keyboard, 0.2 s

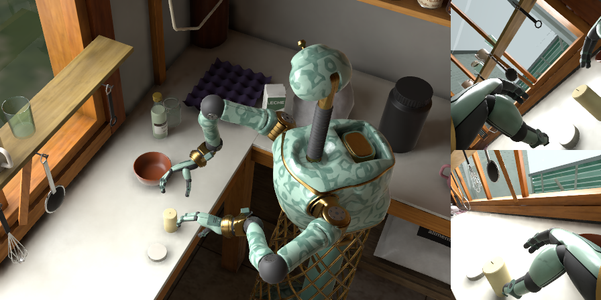R -114 1506 1152, -14 57 -81, -98 0 18, 66, tips 13 0 105, 18 78 105, 3 79 105. L -57 1458 980, -61 79 10, 78 61 -14, 64, tips 12 -1 105, 18 -77 105, 3 -78 105. Camera 1609, 2 75 66, 100 -3 0

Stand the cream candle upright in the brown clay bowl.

R> d1 f1 s5 q1 L> d3 r2 s5 i1 q1 j2
